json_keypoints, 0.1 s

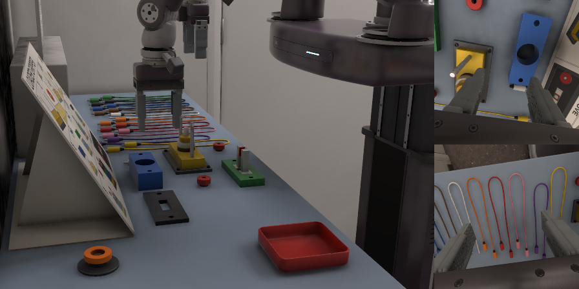R 234 -413 1059, 0 0 -100, 0 100 0, 94. L 409 -92 960, 1 0 -100, 100 -5 1, 61. Base. Camera 671 1015 1264, -32 -90 -29, -94 33 1
{"right": {"points": [234.7, -413.2, 1178.7, 234.4, -470.1, 1058.6, 234.4, -356.1, 1058.7]}, "left": {"points": [408.4, -92.3, 1080.3, 449.7, -94.0, 960.6, 369.0, -90.4, 960.0]}, "base": [0.0, 0.0, 0.000]}

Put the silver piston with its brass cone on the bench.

{"right": {"points": [234.6, -413.3, 1178.7, 234.4, -470.2, 1058.7, 234.4, -356.2, 1058.7]}, "left": {"points": [376.2, -116.5, 1093.5, 414.5, -117.4, 973.5, 337.8, -113.9, 973.6]}}
